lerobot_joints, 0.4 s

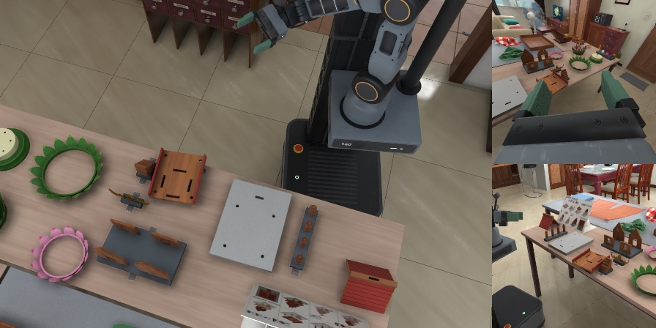R joints 121 -5 135 101 71 31, 20 -399 1096, 60 -79 -8, -75 -59 30, 84. Torso joints 421. Base. Camera 920 -325 2065, -44 -4 -90, -9 100 0
{"j1.pos": 121.5, "j2.pos": -4.6, "j3.pos": 134.6, "j4.pos": 100.7, "j5.pos": 71.0, "j6.pos": 31.3, "grip.pos": 89, "t1.pos": 420.6, "forward.pos": 0.0, "left.pos": 0.0, "turn_left.pos": 0.0}

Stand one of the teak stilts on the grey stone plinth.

{"j1.pos": 114.2, "j2.pos": -8.7, "j3.pos": 141.6, "j4.pos": 94.3, "j5.pos": 70.9, "j6.pos": 28.5, "grip.pos": 45, "t1.pos": 420.6, "forward.pos": 0.0, "left.pos": 0.0, "turn_left.pos": 0.0}
